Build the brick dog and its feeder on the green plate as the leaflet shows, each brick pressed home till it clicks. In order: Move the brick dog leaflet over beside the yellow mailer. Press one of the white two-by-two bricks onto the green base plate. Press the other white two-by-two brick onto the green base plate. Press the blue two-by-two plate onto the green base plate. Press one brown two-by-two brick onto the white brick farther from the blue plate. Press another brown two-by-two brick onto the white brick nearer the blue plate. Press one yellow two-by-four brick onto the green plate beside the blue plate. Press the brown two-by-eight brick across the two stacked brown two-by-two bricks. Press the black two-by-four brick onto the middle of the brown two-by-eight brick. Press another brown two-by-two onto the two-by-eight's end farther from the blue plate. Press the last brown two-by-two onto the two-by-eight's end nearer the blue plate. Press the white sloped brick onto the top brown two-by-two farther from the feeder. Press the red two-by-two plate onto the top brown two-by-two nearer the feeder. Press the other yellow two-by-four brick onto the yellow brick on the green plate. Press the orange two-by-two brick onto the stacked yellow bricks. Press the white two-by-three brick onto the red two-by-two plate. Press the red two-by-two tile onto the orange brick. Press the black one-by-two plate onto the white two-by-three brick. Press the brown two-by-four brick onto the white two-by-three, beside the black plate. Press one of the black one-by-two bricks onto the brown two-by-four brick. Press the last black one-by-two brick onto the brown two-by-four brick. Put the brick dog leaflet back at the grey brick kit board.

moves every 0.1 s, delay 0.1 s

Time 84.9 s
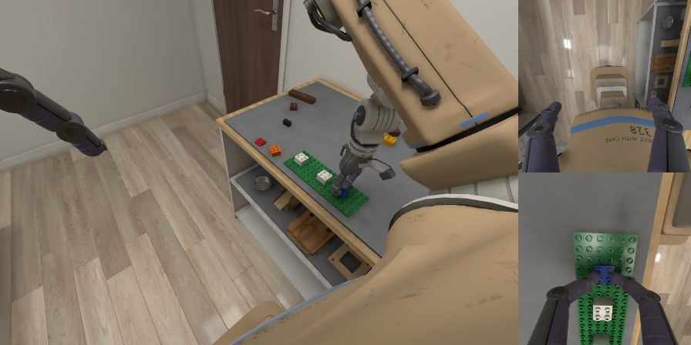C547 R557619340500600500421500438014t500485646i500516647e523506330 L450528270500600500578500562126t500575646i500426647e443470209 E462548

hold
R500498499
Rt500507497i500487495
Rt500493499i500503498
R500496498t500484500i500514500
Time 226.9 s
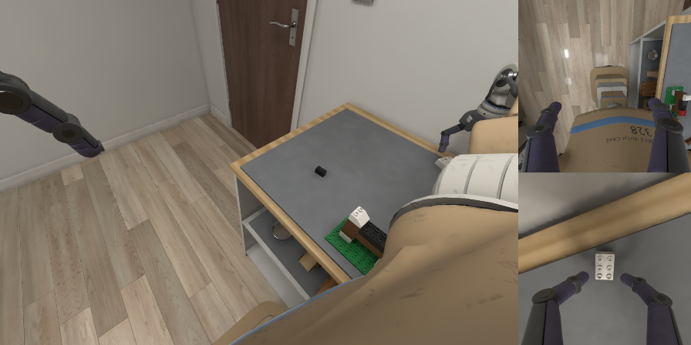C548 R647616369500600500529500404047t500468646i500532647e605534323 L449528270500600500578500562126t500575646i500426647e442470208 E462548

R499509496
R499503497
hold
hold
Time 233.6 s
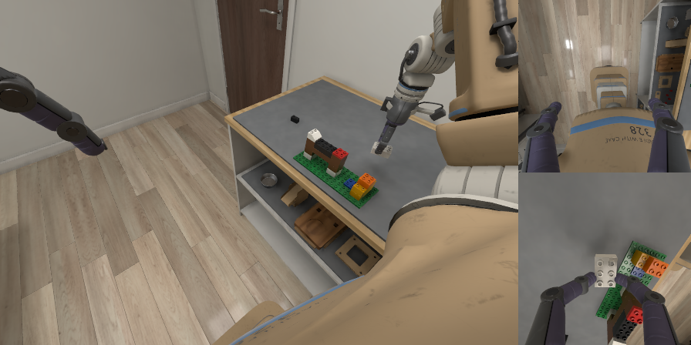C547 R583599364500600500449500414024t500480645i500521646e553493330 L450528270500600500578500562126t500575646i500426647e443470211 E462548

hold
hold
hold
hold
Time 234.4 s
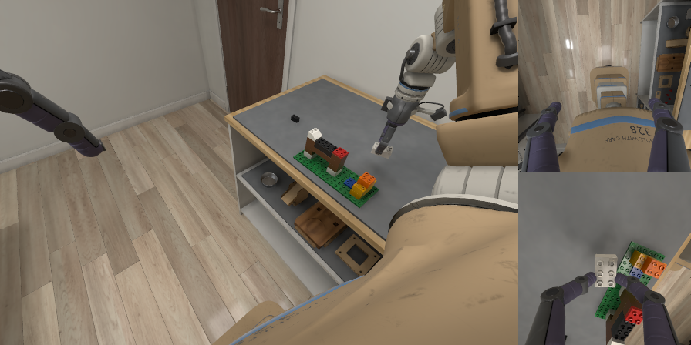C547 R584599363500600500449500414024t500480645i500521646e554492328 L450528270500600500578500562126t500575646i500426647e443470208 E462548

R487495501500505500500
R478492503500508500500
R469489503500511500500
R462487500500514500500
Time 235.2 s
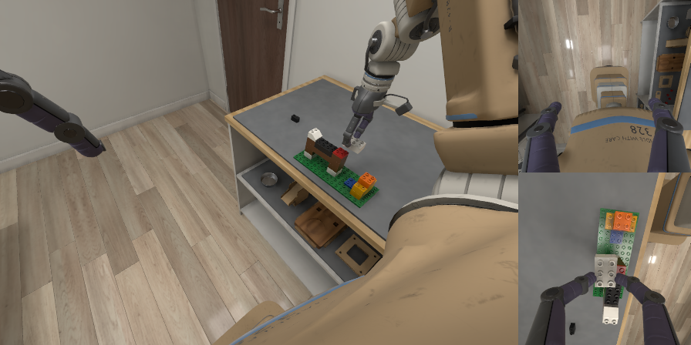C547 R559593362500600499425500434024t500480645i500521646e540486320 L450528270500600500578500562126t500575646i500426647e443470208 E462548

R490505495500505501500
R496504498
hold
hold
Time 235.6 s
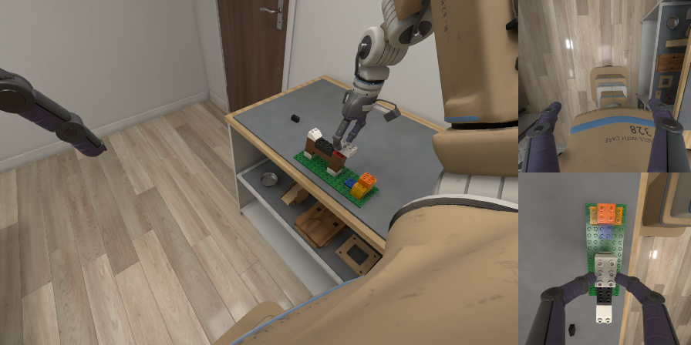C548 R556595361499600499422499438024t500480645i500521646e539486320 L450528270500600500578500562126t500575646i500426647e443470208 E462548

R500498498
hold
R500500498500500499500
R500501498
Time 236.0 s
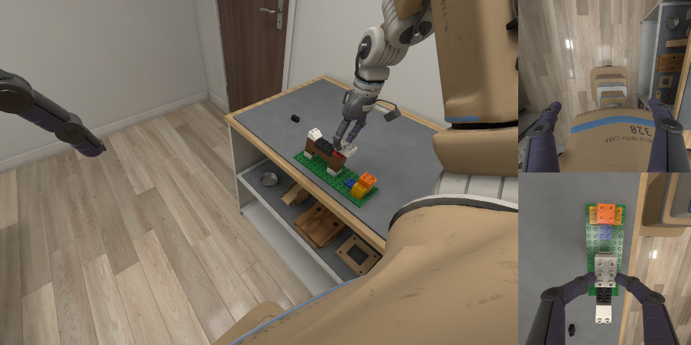C547 R557595360499600499422499438024t500480645i500521646e539486320 L450528270500600500578500562126t500575646i500426647e443470208 E462548

R500502499
R500502499
R500502498
R500501498
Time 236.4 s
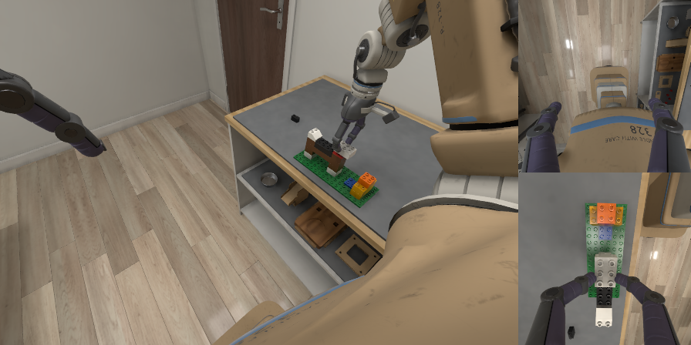C547 R557597360500600499422499438024t500480645i500521646e539487321 L450528270500600500578500562126t500575646i500426647e443470208 E462548

hold
hold
R500503498
R500507498
R500509498
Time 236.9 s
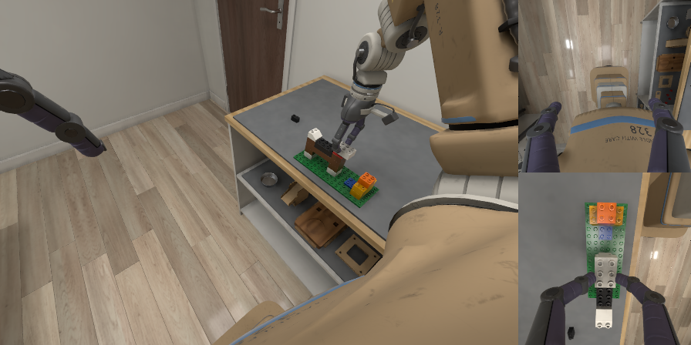C547 R557598361500600499422500438024t500481645i500521646e539487322 L450528270500600500578500562126t500575646i500426647e443470209 E462548

R500509498
R500509498499500500500
hold
R500504498
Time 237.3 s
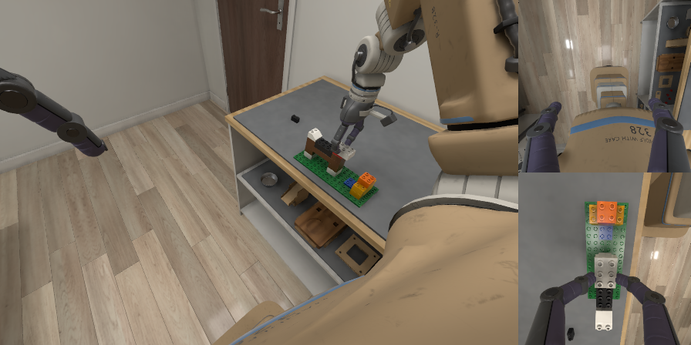C547 R557599361500600499422500438024t500480644i500521645e539488323 L450529270500600500578500562126t500575646i500426647e443470210 E462548

R500499498
R500498498
hold
hold
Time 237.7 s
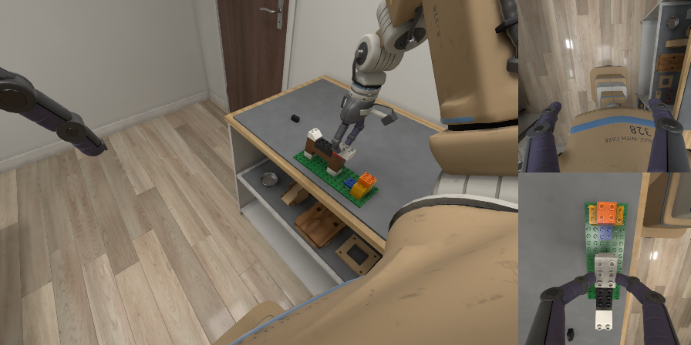C547 R557598361500600499422499438024t500480645i500521645e538488322 L450528270500600500578500562126t500575646i500426647e443470209 E462548

R500499498t500527487i500459478
Rt500517494i500469488
Rt500497504i500493502
Rt500465506i500531506
Rt500456504i500544503 L500499498
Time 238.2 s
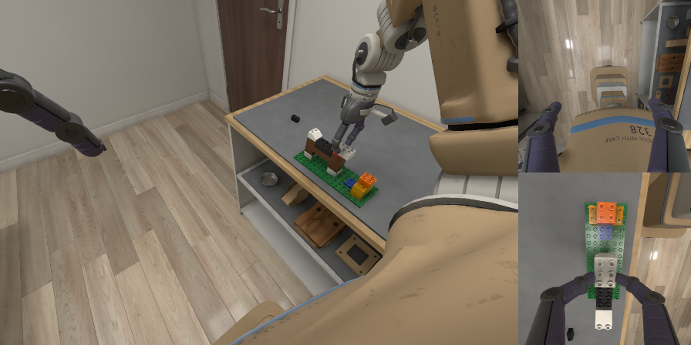C547 R556598360500600499422499438028t500477647i500522648e538488322 L450528270500600500578500562126t500575646i500426647e443470209 E462548

Rt500456498i500543499
Rt500475495i500531494
Rt500489496
Rt500494498
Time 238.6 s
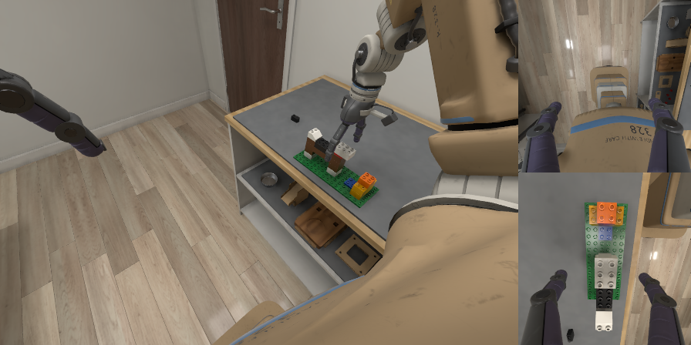C548 R557598360500600499422499438117t500431648i500565649e538488322 L450528270500600500578500562126t500575646i500426647e443470208 E462548

hold
hold
R500490499t500506500i500494500
R503482497500499500500t500513500i500488500
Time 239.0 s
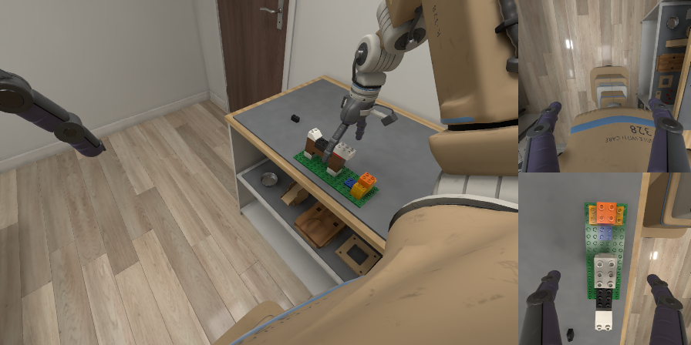C547 R557598360500600499422499438126t500425646i500573647e538488322 L450528270500600500578500562126t500575646i500426647e443470208 E462548

R518485488500494500500i500489500
R535493478500488500500t500509499i500489499
R547498471500484500500t500507500i500489500
R552499469500482500500t500506500i500489500
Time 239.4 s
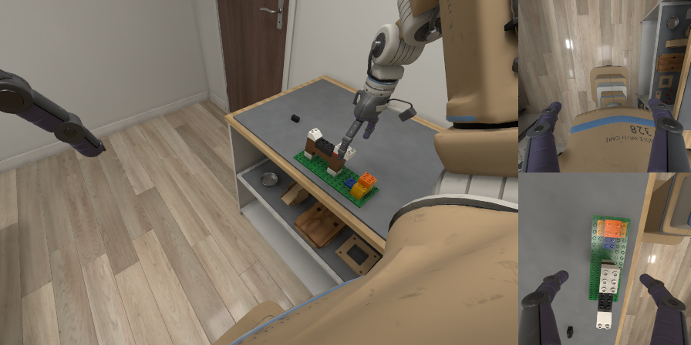C547 R564593356500600499428499431106t500438646i500560647e541485319 L450528270500600500578500562126t500575646i500426647e443470208 E462548

R555498467500481500500t500506500i500488500e527498502
R555498466500480499500t500506500i500488497e531498501
R554498466500480499500t500507500i500488493
R554498467500480499500t500508500i500487487
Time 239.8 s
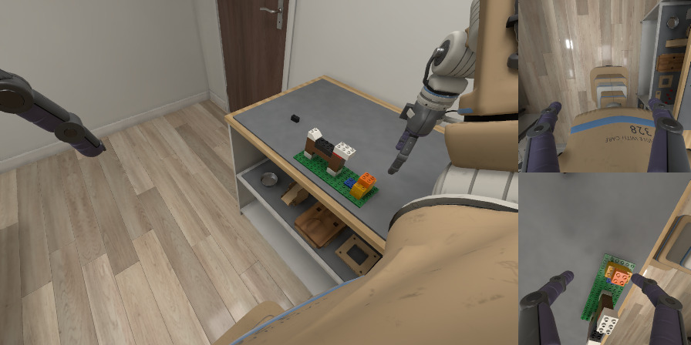C547 R587593343500600499449499414084t500446646i500546646e552483319 L450528270500600500578500562126t500575646i500426647e443470208 E462548

R555499467500480499500t500508499i500488487
R555500467500481499500t500508495i500497493e536513506
R555502467500481500500t500508492i500497496e539517506
R555504467500480499500t500509489i500499498e540523507
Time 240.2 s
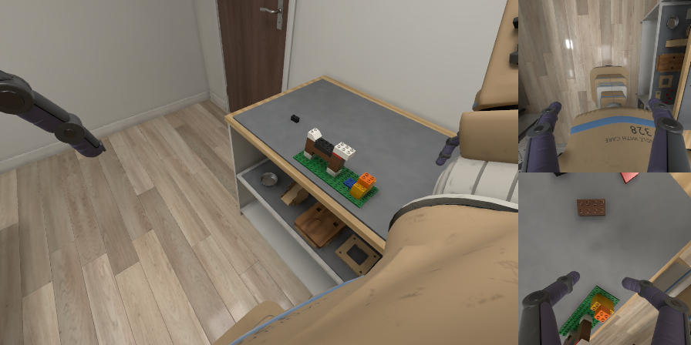C547 R613594328500600500479500402058t500457644i500532633e572488321 L449528270500600500578500562126t500575646i500426647e442470209 E462548

R555507467500480499500t500511490i500500499e543531508
R553510468500481499500t500511498i500492497e545538506
R551518468501481499500t500498502i500499500e548544501
R547525471501481500500t500498498e548551497
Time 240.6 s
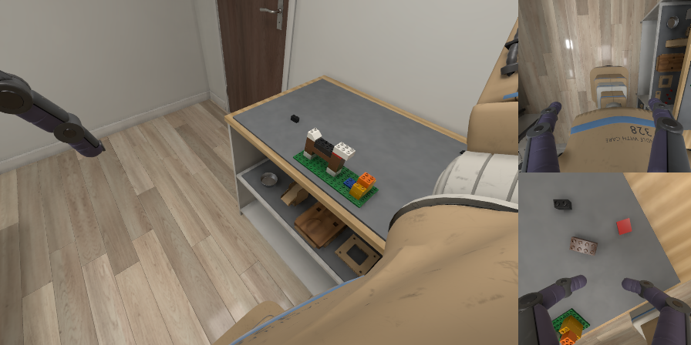C547 R634597317500600499504499400045t500469634i500530631e586498323 L449528270500600500578500562126t500575646i500426647e442470209 E462548

R536531478500483500500t500499494e539549495
R525536484500485499500t500504495i500499499
R513530491501490499500t500508498i500487495
R504519497501495499500t500500501i500501500
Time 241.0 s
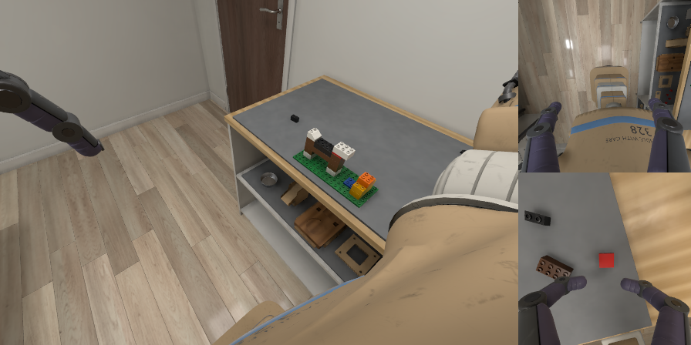C547 R650612307499600499532500405043t500469631i500528630e604520321 L449528270500600500578500562126t500575646i500426647e442470209 E462548

R500509498t500499499
R500502499
hold
hold
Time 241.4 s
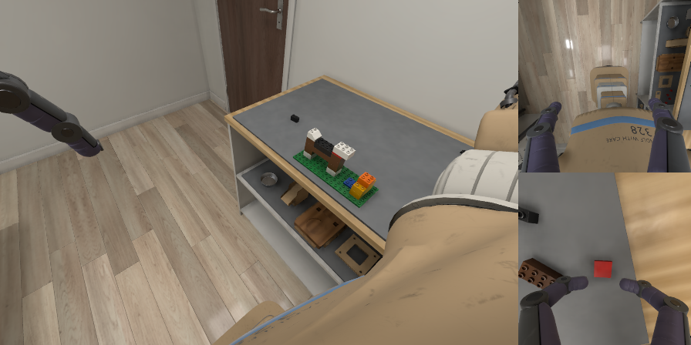C547 R651616306500600500534500406042t500470630i500529631e605521321 L449528270500600500578500562126t500575646i500426647e442470209 E462548

R500503500
R499509501
R500516501500501500500e503514501
R500521500
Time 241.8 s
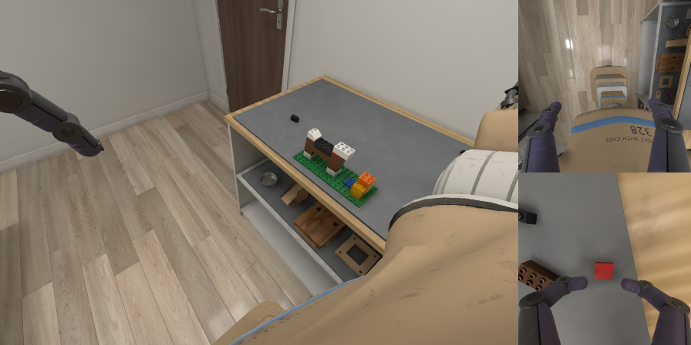C547 R651618307500600500534500406044t500470630i500530631e605522321 L449528270500600500578500562126t500575646i500426647e442470209 E462548

R500518498
R500512499
R499505499
hold
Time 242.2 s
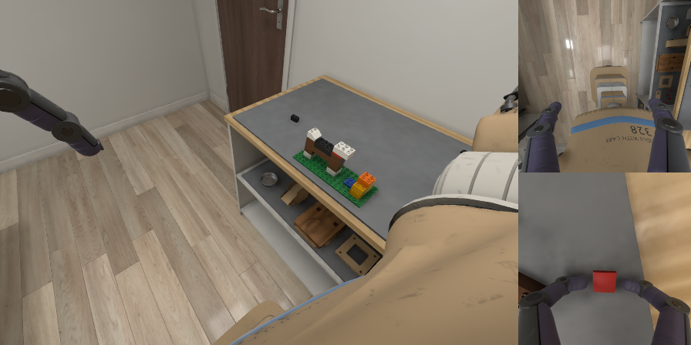C547 R651626307500600500533500406044t500470630i500530630e607527320 L449528270500600500578500562126t500575646i500426647e442470209 E462548

hold
hold
Rt500507501i500496501
R499500499
Rt500506500
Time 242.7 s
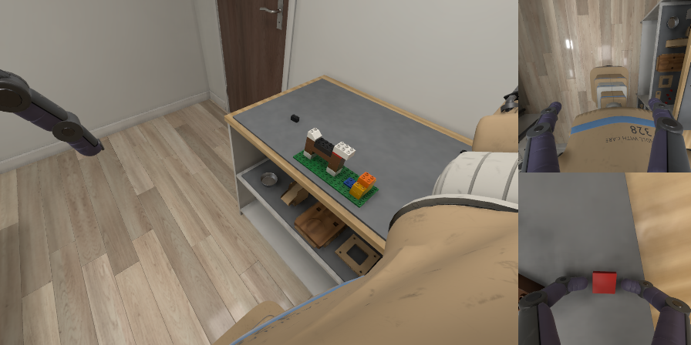C547 R651626307500600500533500406040t500472630i500529630e607527320 L449528270500600500578500562126t500575646i500426647e443470209 E462548

Rt500503500i500495500
Ri500495500
Rt500497500
Ri500495500
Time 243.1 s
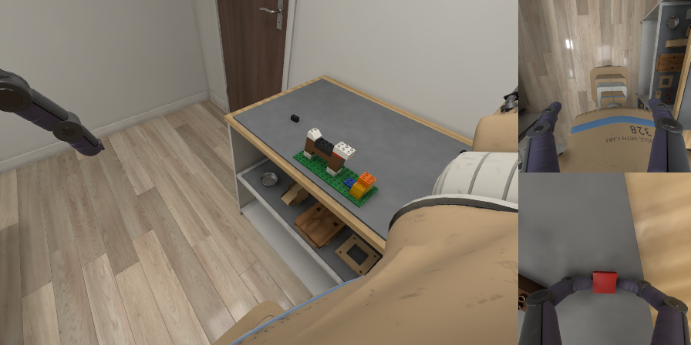C547 R652626307500600500533500406033t500476630i500526630e607527320 L449528270500600500578500562126t500575646i500426647e443470209 E462548

Ri500495500
hold
Ri500495501
hold
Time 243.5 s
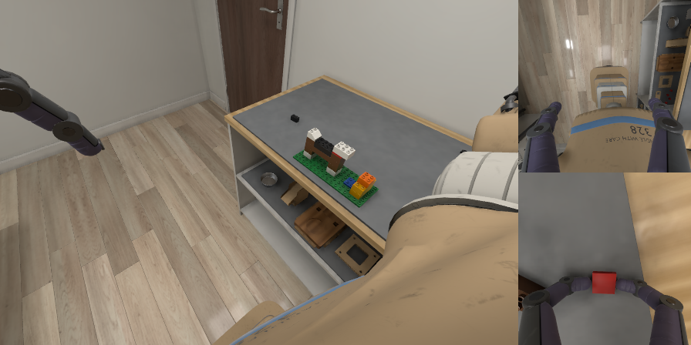C547 R652626307500600499533499406032t500474629i500522630e607527320 L449528270500600500578500562126t500575646i500426647e443470209 E462548

Ri500496501
Ri500495500
hold
Ri500495500
Rt500503500i500498499
Rt500505499i500495498
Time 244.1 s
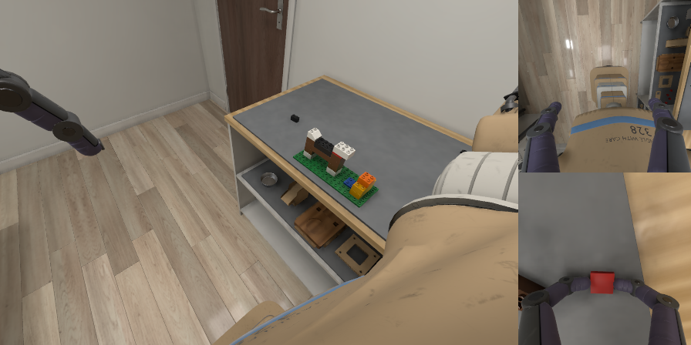C547 R652626307500600499533499406029t500473629i500519630e607527320 L449528270500600500578500562126t500575646i500426647e443470209 E462548

Rt500508498i500491496
R498495499i500490496
R498488499501502500500t500507498i500489496
R495477501501506500500
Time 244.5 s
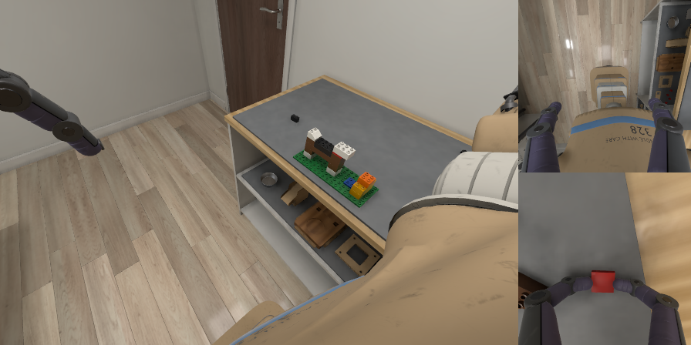C547 R651625307500600500533500406026t500476630i500518630e607527320 L449528270500600500578500562126t500575646i500426647e442470209 E462548

R488467504500511500500t500507497
R476464509500516500500
R464468514500519500500
R455475518500520501500
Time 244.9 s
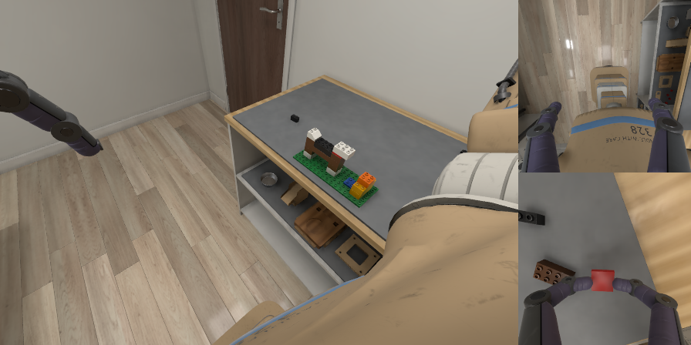C547 R644613310501600501514501401025t500476630i500518630e600518324 L449528270500600500578500562126t500575646i500426647e442470209 E462548

R451483521500521501500
R450489521500521501500
R449493521500520501500
R447495521500520501500
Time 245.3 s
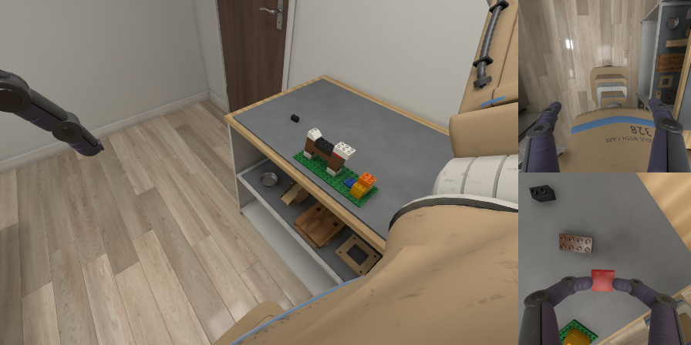C547 R620606320501600501480501402025t500476630i500518630e576504332 L449528270500600500578500562126t500575646i500426647e443470209 E462548

R447497521500521501500
R448498521500521501500
R449499521500520501500e457491500
R448499522500521501500
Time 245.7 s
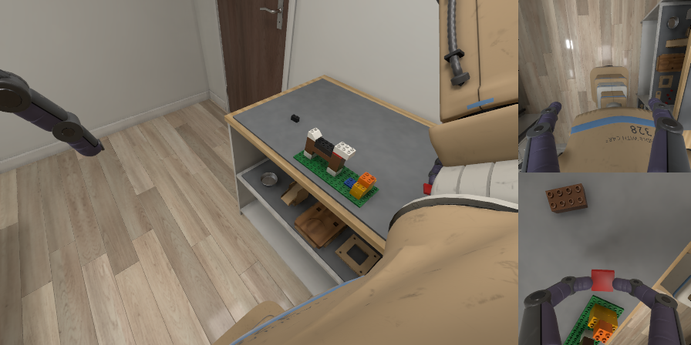C547 R598606330501600500452501413025t500476630i500518630e556499333 L449528270500600500578500562126t500575646i500426647e443470208 E462548

R449498521500521501500
R451498520500520501500
R456498518500518501500
R466500514500514501500
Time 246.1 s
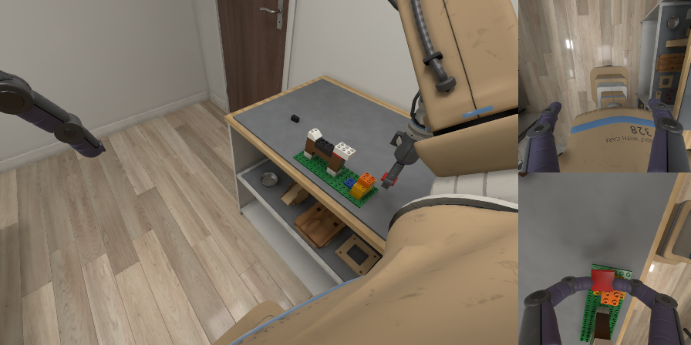C547 R579606338501600500431500428025t500476630i500518630e541498331 L450528270500600500578500562126t500575646i500426647e443470208 E462548

R479502508501509501500
R490502503501505501500
hold
R499498499500500500500
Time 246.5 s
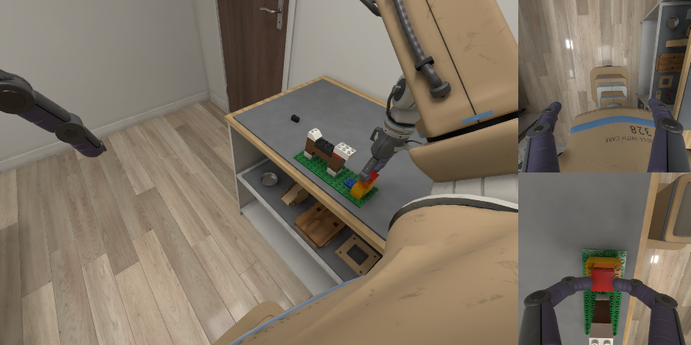C547 R571607341500600500423500437025t500476630i500518630e533499329 L450528270500600500578500562126t500575646i500426647e443470208 E462548

hold
hold
R500499499501500501500
R499500499
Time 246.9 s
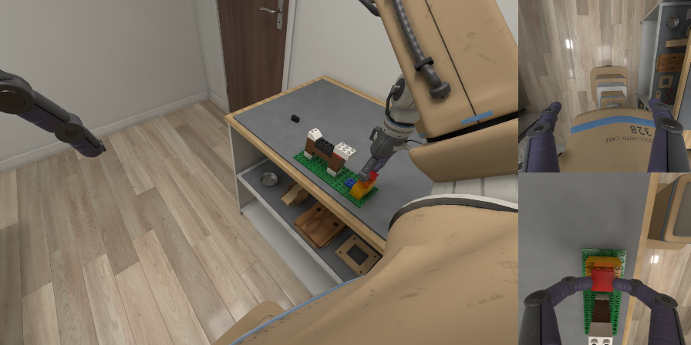C547 R571607341500600500423500436025t500476630i500518630e532499329 L450528270500600500578500562126t500575646i500426647e443470208 E462548

R499501498
R500502498501500500500
R500502499
R500501499
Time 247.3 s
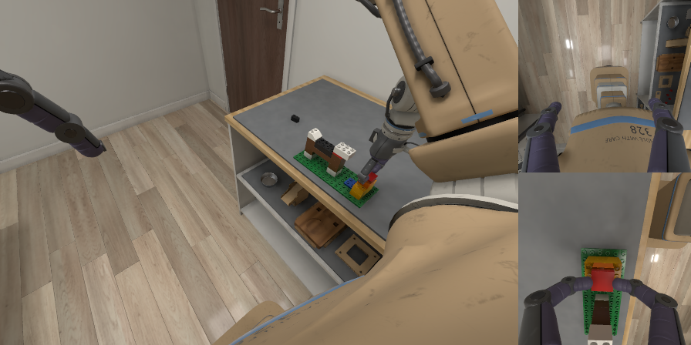C547 R571608341499600501423500437025t500476630i500518630e533499330 L450528270500600500578500562126t500575646i500426647e443470208 E462548

R500500499
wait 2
R500499498
hold
R501499498
R501500498
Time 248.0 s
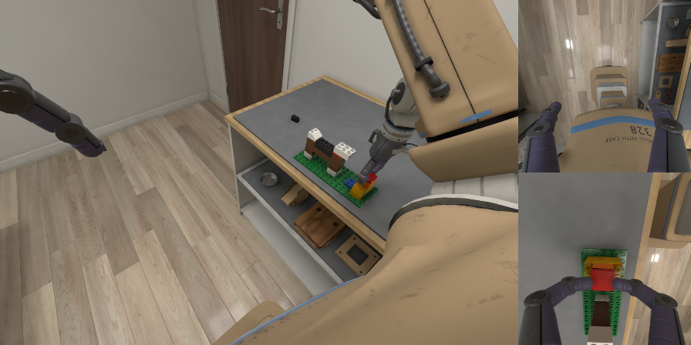C547 R571609341499600501423500437025t500476630i500518630e533500330 L450528270500600500578500562126t500575646i500426647e443470209 E462548

R500503498
R500506498
R500508499
R500508499
